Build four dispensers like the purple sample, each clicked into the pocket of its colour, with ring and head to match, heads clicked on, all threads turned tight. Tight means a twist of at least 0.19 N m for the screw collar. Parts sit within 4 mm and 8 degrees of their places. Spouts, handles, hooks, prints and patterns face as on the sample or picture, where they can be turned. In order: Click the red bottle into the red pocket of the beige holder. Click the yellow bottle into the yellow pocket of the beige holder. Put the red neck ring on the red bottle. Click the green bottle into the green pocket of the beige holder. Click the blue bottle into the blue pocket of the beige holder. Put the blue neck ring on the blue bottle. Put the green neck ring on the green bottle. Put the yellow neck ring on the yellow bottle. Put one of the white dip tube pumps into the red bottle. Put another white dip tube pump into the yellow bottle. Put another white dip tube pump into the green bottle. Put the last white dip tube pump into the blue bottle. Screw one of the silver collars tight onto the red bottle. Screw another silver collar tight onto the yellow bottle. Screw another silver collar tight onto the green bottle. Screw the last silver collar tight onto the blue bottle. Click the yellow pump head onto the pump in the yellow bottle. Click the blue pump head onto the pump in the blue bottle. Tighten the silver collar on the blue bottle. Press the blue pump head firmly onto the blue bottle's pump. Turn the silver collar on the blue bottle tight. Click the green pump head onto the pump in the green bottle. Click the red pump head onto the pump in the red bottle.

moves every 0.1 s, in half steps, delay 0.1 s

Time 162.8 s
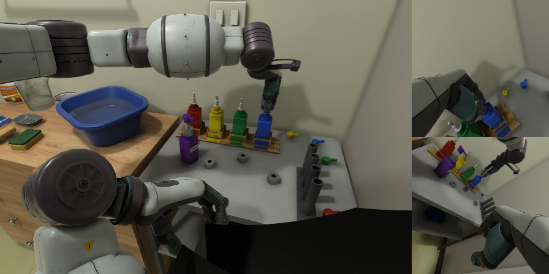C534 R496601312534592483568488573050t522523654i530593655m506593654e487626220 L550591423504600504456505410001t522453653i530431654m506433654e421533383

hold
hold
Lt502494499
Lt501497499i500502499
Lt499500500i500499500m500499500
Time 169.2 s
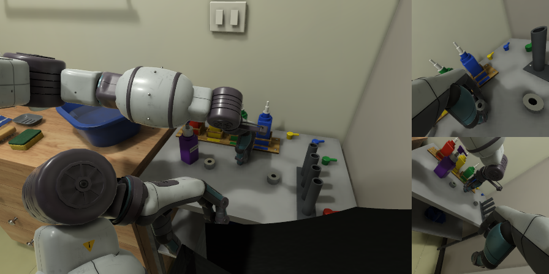C534 R496601312534592483568488573050t522523654i530593655m506593654e487626220 L529624399500600499456499410025t521466653i530419655m506422654e402549379

L500498500m500503499
L500486500i499507499
L500468500
L499438503t501489497i500508498
L495414504e492456515
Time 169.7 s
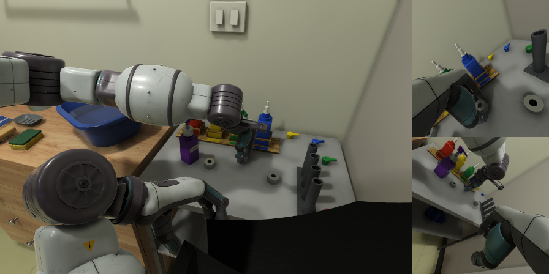C534 R496601312534592483568488573050t522523654i530593655m506593654e487626220 L528620399500600499456499410025t521466653i530419655m506422654e401546380

L484398518e481442516
L470398530t501488497i499509497e468442513
L454406548t501487497m500504498e455446508
L445420557e449454504
L437430568i500509498e443458501
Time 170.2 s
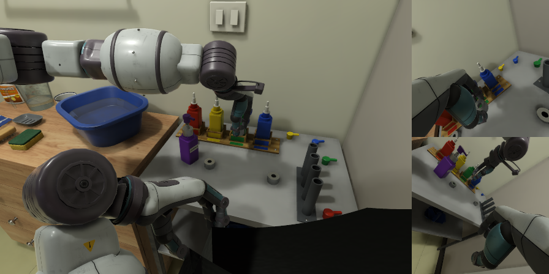C534 R496601312534592483568488573050t522523654i530593655m506593654e487626220 L521595407500600500456500410024t521466653i530419654m505423654e392533382

L434438571e441462497
L430448575e441466493
L429452578e442468490
L427460579e444472489
L427470579
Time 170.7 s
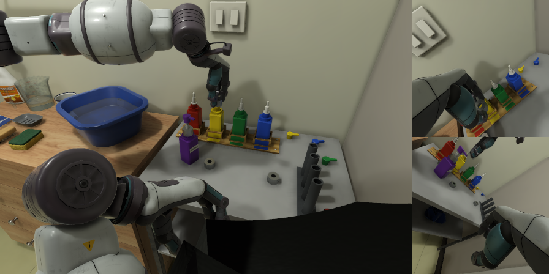C534 R496601312534592483568488573050t522523654i530593655m506593654e487626220 L506581424500600499456499410024t521466653i530419655m505423654e379525381

L431476575
L439482567
L454500548501500502500
L473514528
L489514514
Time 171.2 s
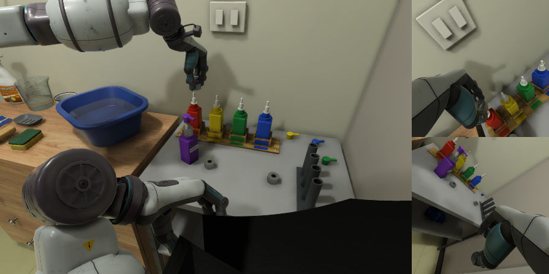C534 R495601312534592483568488573050t522523654i530593655m506593654e486626220 L489576441500600499456499410024t521466653i530419655m505423654e369522378

L497508504e497496499
hold
hold
hold
hold
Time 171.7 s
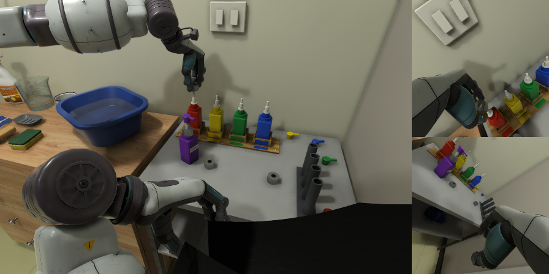C534 R496601312534592483568488573050t522523654i530593655m506593654e487626220 L488578443500600499456499410024t521466653i530419655m505423654e368522378

L498506501500500496500
L496514502501500493500
L495524503
L498530501
L500538500499500498500
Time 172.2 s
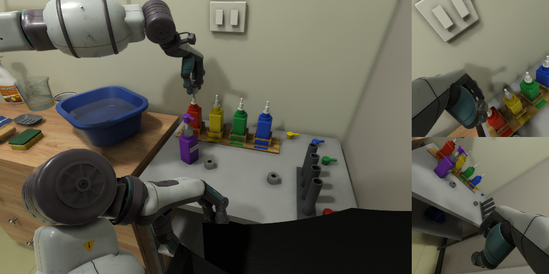C534 R495601312534592483568488573050t522523654i530593655m506593654e487626220 L487582443503600500456501410024t521466653i530419655m505423654e367524377

L500540500
L500540500
L500538500
L500528500e503504501
L500518500m501503499e503500501
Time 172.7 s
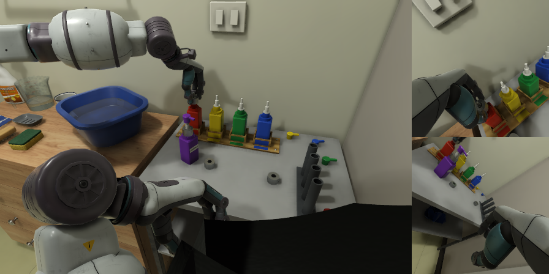C534 R496601312534592483568488573050t522523654i530593655m506593654e487626220 L487592443503600499456501410024t521466653i530419655m505423654e367529376

hold
L500502500
hold
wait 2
L500504500
L500510500
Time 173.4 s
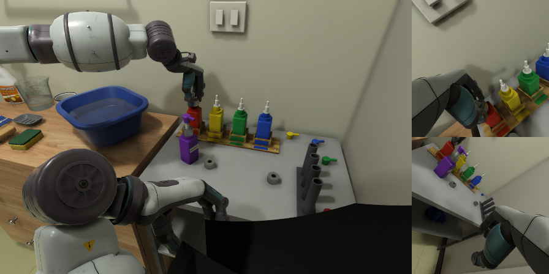C534 R496601312534592483568488573050t522523654i530593655m506593654e487626220 L487593443503600500456501410024t521466653i530419655m506422654e367529376

L500512500
L500500500
hold
hold
hold
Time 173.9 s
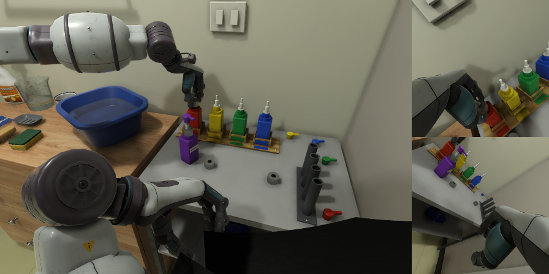C534 R496601312534592483568488573050t522523654i530593655m506593654e487626220 L487594443503600500456501410024t521466653i530419655m506422654e367529376

hold
hold
L502502499500532500500
L502502499500562500500t502483496i499512497m500504499e483480497
L498502501500572500500i499513496
L498502501500570500500
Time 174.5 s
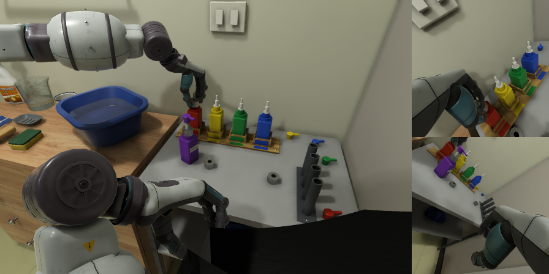C534 R496601312534592483568488573050t522523654i530593655m506593654e487626220 L488594443502600499433501425024t522465653i530419655m506422654e365528376

L501502502500568500500
L501502502499566498500e519506507
L500502500497564499500
L500502500497566499500e537530509
L502502499500574500500e557558508
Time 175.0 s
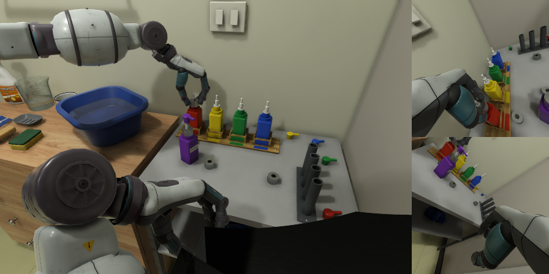C534 R496601312534592483568488573050t522523654i530593655m506593654e487626220 L487594443501600498403500475024t522465653i530420655m506423654e368527377

L500502500500582500500e579568509
L500502500498582501500
L502504499498574501500
L501502497498552501500
L501502497
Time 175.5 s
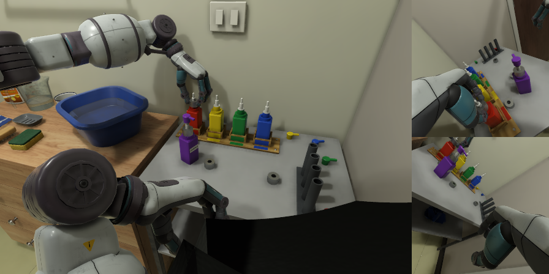C534 R496601312534592483568488573050t522523654i530593655m506593654e487626220 L487594443500600497409501541024t522466653i530420655m506423654e386538380

hold
hold
L500500500500500500500
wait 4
L500500500
hold
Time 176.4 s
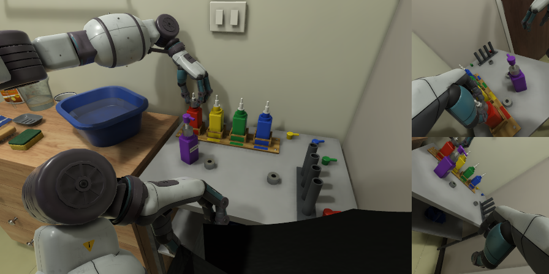C534 R496601312534592483568488573050t522523654i530593655m506593654e487626220 L487594443500600497411501545024t522465653i530420655m506423654e390538381

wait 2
L500502500500500500500t501490497i500507498m500503499
L499502498500498500500t500498500i500501500m500501500
L501502497500492500500t500501500i500499500m500499500
L499502498500482500500
L500502500500454500500t501500500i500499500m500498500
L498502501500426500500t501500500i500499500
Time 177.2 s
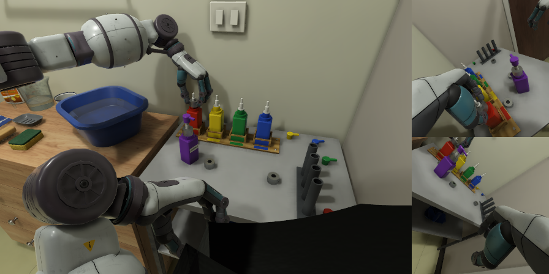C534 R496601312534592483568488573050t522523654i530593655m506593654e487626220 L488594443499600497405500531028t521468653i530418655m506421654e385539379

L499500498500418500500t500503500i500496500m500496500e412492478
L499498498501420497500m500497500
L502498499501424497500
L502500499502426499500t500499500i500499500m500497500
L502498499502430499500i500501500
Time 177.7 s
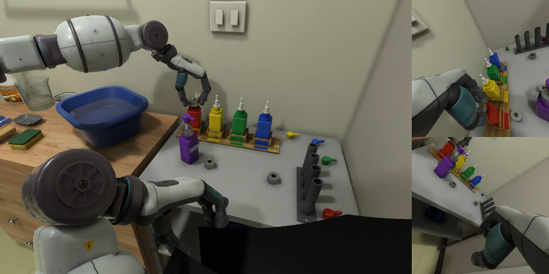C534 R496601312534592483568488573050t522523654i530593655m506593654e487626220 L487594443500600497405499468034t521471653i530414655m506418654e370537376

L500498500502430499500i500501500
L500500500502428499500
L500500500503424501500
L503500501501422502500
L503498501501414502500
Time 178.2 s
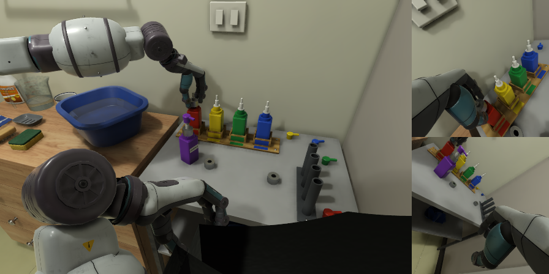C534 R495601312534592483568488573050t522523654i530593655m506593654e487626220 L487594443502600498450499413033t522469653i530415655m505415654e367537375

L503500501501404502500
L503500501501396502500
L501502502500390504500e603522522
L501500502498386505500
L501500502498384505500e629520516
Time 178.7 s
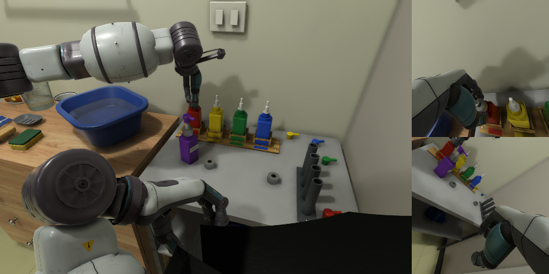C534 R496601312535592483568488573050t522523654i530593655m506593654e487626220 L487594443503600500539498408033t522469653i530415655m505415654e388544379

L501502497498392505500
L503500496498412505500e594474517
L503502496497432504500e567424526
L496494502500458504500e539426521
L498494501499482503500
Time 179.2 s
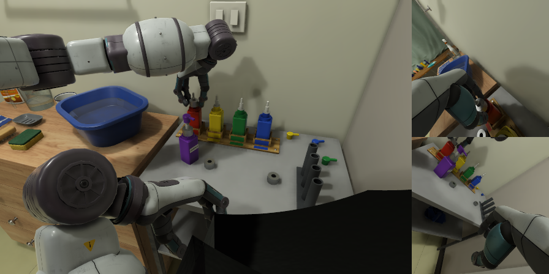C534 R496601312534592483568488573050t522523654i530593655m506593654e487626220 L488594444502600501590499456033t522469653i530415655m506415654e408536383

L499502498
hold
hold
hold
hold
L498500501t500496500i500504500m500503500e499488503
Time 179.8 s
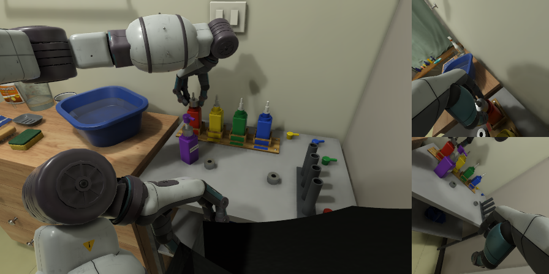C534 R496601312534592483568488573050t522523654i530593655m506593654e487626220 L487594443501600500591499458033t522469653i530415655m505415654e409536383

L495500504500502500500t500494500i500506500m500505500e495482504
L495498504500508500500e491486504
L498502501500518500500t499500500i500501500m500505500e481492502
L502500499500548500500m500505500
L502500499500580500500m500505500
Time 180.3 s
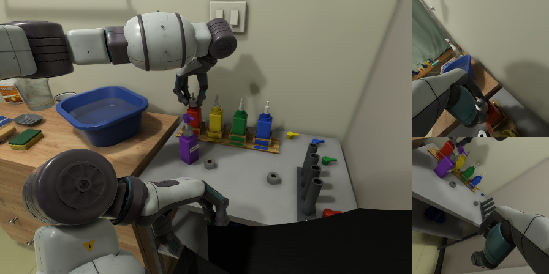C534 R496601312534592483568488573050t522523654i530593655m506593654e487626220 L487594444501600500586499449027t521467654i530418655m506421655e404532384

L497500499500602500500t500497499i500503499m501500500e397474493
L497500499501610497500t501490498i499507498m500501499
L499498498501614497500t501483496i499511497m500502498e383474482
L501500497501616497500t502480495i499513497m500505498
L501498497501608497500i500514496e405482477
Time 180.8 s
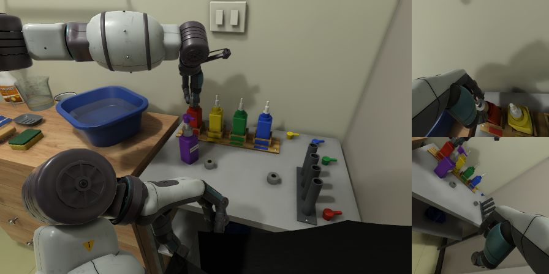C534 R495601312534592483568488573050t522523654i530593655m506593654e487626220 L487594444499600499521499402024t521466653i530419655m506423654e384527382

L501498497500598496500
L502498499498588496500
L501498497498580496500e464488489
L501498497499572498500
L501498497499568498500
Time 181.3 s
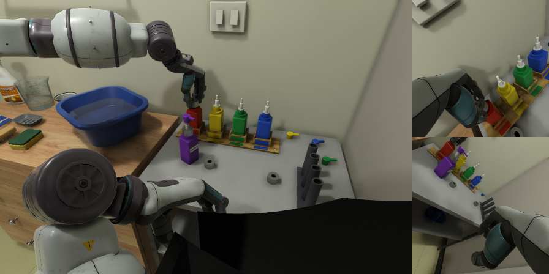C534 R495601312534592483568488573050t522523654i530593655m506593654e487626220 L487594443499600499440499420023t520465653i530419655m506423654e367524377

L501498497498566496500
L501498497498564496500
L501498497499564498500
L503498496500566500500
L503498496498570501500e544540508
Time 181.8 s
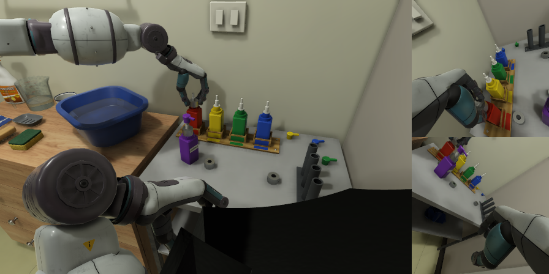C534 R496601312534592483568488573050t522523654i530593655m506593654e487626220 L487594444499600500406499466023t520465653i530419655m506423654e367525377

L500498496498574501500e559560507
L500498496498576501500e572558508
L500500496498578501500
L500500496498566501500
L500498496499536503500
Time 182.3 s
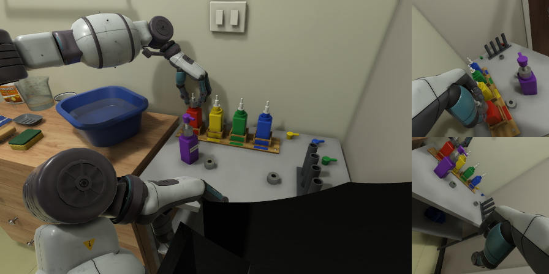C534 R496601312534592483568488573050t522523654i530593655m506593654e487626220 L487594444500600500407500537023t519465653i530419655m506423654e386537380

L500498496499512503500t505482495
hold
hold
L499498498500500500500
hold
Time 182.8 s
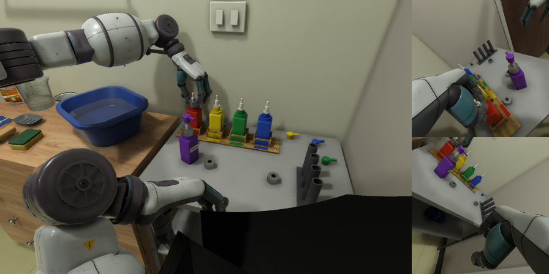C534 R495601312534592483568488573050t522523654i530593655m506593654e487626220 L487594444500600500411500546023t520465653i530419655m506423654e388536381

hold
hold
L500500500500500500500
hold
L499498498
hold
L500500500500500500500
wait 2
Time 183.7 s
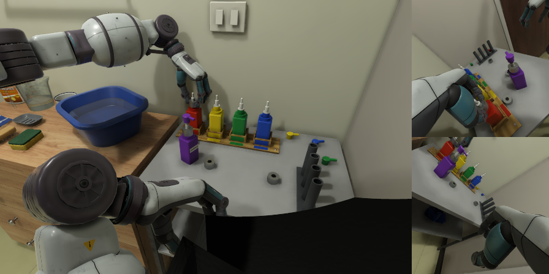C534 R496601312534592483568488573050t522523654i530593655m506593654e487626220 L487594444501600500412500547023t521465653i530419655m506424654e388537381

hold
L500500496499498503500t504485496i499512497
L499498494499496503500t502494499i500505499m500501500
L499498494499492503500t501500500i500499500m500499500
L499500498500482500500t499500500
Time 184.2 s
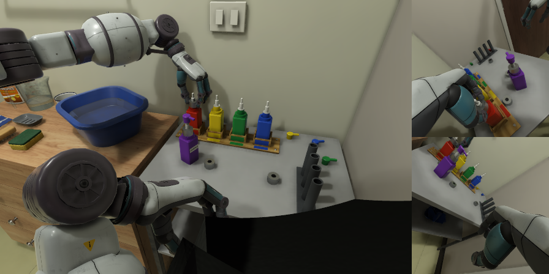C534 R496601312534592483568488573050t522523654i530593655m506593654e487626220 L487594443499600500410499544025t521466653i530418655m506424654e387537381

L502500499500452500500t499500500i500499500m500499500
L500500500500426500500t500501500i500499500m500499500e420496480
L497498499499418498500t501502500i500498500m500497500
L499496498501422497500t501504500i500496500m500495500
L502498499501426497500i500497500
